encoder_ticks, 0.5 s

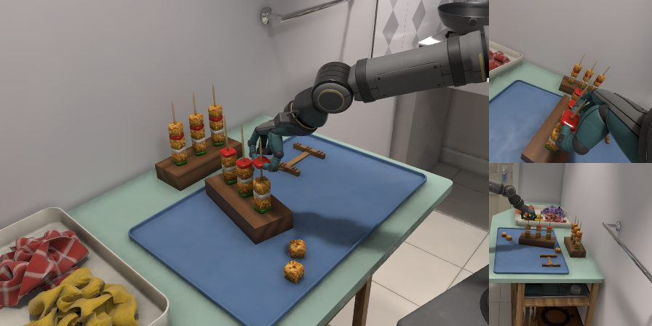R joints 28 6 63 106 -21 32 53, 466 262 144, 0 34 -94, 100 0 0, 12, tips 14 22 90, 14 56 91, 5 37 53. Torso joints 384. Base. Camera -141 634 578, 75 -42 -51, -51 -86 -5
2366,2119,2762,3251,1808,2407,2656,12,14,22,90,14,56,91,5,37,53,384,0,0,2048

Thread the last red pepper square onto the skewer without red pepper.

2311,2154,2712,3299,1709,2350,2743,0,14,31,86,16,44,86,5,38,53,383,0,0,2048
